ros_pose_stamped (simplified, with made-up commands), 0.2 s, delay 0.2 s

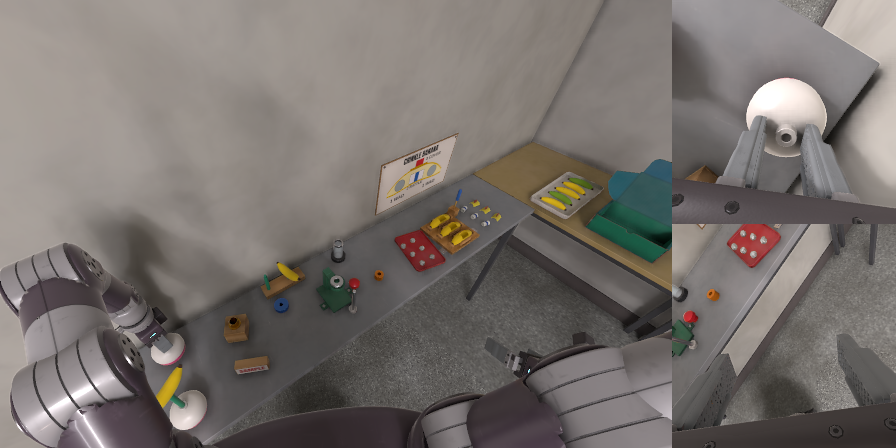R 234 -436 215, 73 1 -69, -26 -92 -28, 94. L 419 425 83, 0 -2 -100, 71 71 -1, 34. Base. Camera 22 -11 879, 70 -9 -70, -12 -99 0
right_pose: {position: {x: 0.2339, y: -0.4356, z: 0.2147}, orientation: {x: -0.901, y: 0.177, z: -0.387, w: 0.082}}
right_gripper: {position: 0.0940}
left_pose: {position: {x: 0.4188, y: 0.4249, z: 0.0833}, orientation: {x: 0.383, y: 0.924, z: -0.008, w: 0.002}}
left_gripper: {position: 0.0338}
base: {forward: 0.0000, left: 0.0000, turn_left: 0.000}

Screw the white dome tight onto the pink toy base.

right_pose: {position: {x: 0.2339, y: -0.4355, z: 0.2145}, orientation: {x: -0.901, y: 0.177, z: -0.387, w: 0.081}}
left_pose: {position: {x: 0.4203, y: 0.4254, z: 0.0829}, orientation: {x: -0.067, y: 0.998, z: -0.002, w: -0.003}}
